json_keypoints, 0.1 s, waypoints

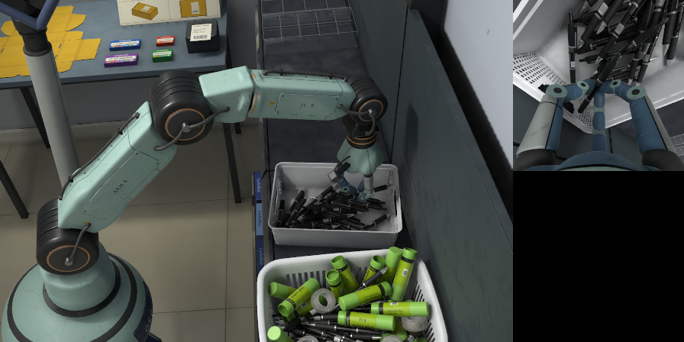R 579 145 72, 1 -1 -100, -31 95 -1, 9, tips 0 -16 147, 9 7 145, -9 7 144. Base. Camera 436 -744 1012, -6 72 -69, 100 1 -8
{"arm": {"points": [578.0, 145.8, 191.7, 583.2, 131.1, 71.8, 574.2, 159.0, 71.6], "thumb": [0.0, -15.6, 146.6], "index": [8.6, 6.8, 144.6], "middle": [-9.2, 6.8, 144.3]}, "base": [0.0, 0.0, 0.000]}

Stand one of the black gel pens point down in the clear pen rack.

{"arm": {"points": [578.3, 145.6, 215.9, 582.0, 135.1, 96.0, 576.0, 154.2, 95.8], "thumb": [0.0, -6.6, 142.6], "index": [6.7, 0.9, 142.6], "middle": [-7.0, 1.2, 142.3]}, "base": [0.6, -0.8, 0.000]}
